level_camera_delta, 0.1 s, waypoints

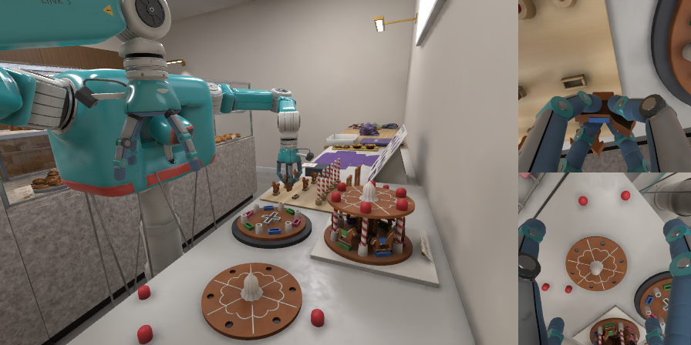R -167 88 412, 0 100 -1, 46 1 89, 126, tips 0 -73 123, 72 0 123, 0 72 123, -72 0 123. L 96 283 887, 0 100 7, 1 7 -100, 11, tips 0 14 123, 13 0 123, 0 -11 123, -11 0 123. Base. Camera 1224, -1 27 96, 100 5 0

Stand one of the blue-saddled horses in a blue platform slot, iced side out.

R500501500501500500500 L470490470510531504489t500496498i492500496m500509496r509500496 B500500499
